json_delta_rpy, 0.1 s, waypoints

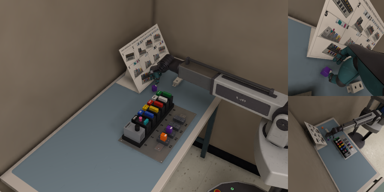R 709 -389 89, 1 -1 -100, 62 -79 1, 37, tips 15 21 122, 23 73 123, 6 73 122, -9 31 78, -19 33 70. Base. Camera 448 968 1142, 18 -74 -65, -97 -24 1

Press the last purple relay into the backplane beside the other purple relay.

{"arm": {"position": {"x": 0.7, "y": -0.8, "z": -13.9}, "rotation": {"roll": -0.3, "pitch": -0.1, "yaw": 0.0}, "thumb": {"thumb_x": -0.4, "thumb_y": 0.2, "thumb_z": -0.3}, "index": {"index_x": -0.4, "index_y": -0.8, "index_z": 0.4}, "middle": {"middle_x": -0.1, "middle_y": -0.8, "middle_z": 0.0}, "ring": {"ring_x": -0.1, "ring_y": 0.0, "ring_z": -1.1}, "little": {"little_x": 1.2, "little_y": -0.1, "little_z": -0.5}}, "base": {"forward": -0.4, "left": 0.0, "turn_left": 0.0}}
